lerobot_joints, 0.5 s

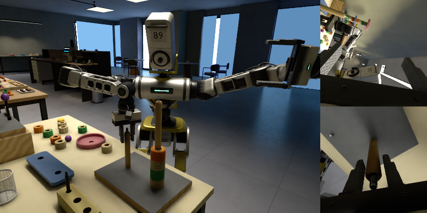R joints 110 38 -103 118 -76 83 43, 368 -118 168, 0 0 -100, 56 -83 0, 33. L joints -55 129 52 37 26 109 -160, 480 343 499, -1 -100 2, 14 2 99, 110. Torso joints 275. Base. Camera 1105 89 533, -96 -9 -28, -10 99 2
{"right_j1.pos": 109.9, "right_j2.pos": 38.3, "right_j3.pos": -102.8, "right_j4.pos": 117.6, "right_j5.pos": -76.3, "right_j6.pos": 82.8, "right_j7.pos": 42.8, "right_grip.pos": 30, "left_j1.pos": -55.0, "left_j2.pos": 129.2, "left_j3.pos": 51.7, "left_j4.pos": 37.3, "left_j5.pos": 25.7, "left_j6.pos": 108.7, "left_j7.pos": -160.1, "left_grip.pos": 100, "t1.pos": 274.8, "forward.pos": 0.0, "left.pos": 0.0, "turn_left.pos": 0.0}

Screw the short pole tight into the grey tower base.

{"right_j1.pos": 106.2, "right_j2.pos": 39.0, "right_j3.pos": -98.6, "right_j4.pos": 117.6, "right_j5.pos": -78.2, "right_j6.pos": 85.7, "right_j7.pos": -20.2, "right_grip.pos": 30, "left_j1.pos": -55.0, "left_j2.pos": 129.2, "left_j3.pos": 51.7, "left_j4.pos": 37.3, "left_j5.pos": 25.7, "left_j6.pos": 108.6, "left_j7.pos": -160.1, "left_grip.pos": 100, "t1.pos": 274.7, "forward.pos": 0.0, "left.pos": 0.0, "turn_left.pos": 0.0}
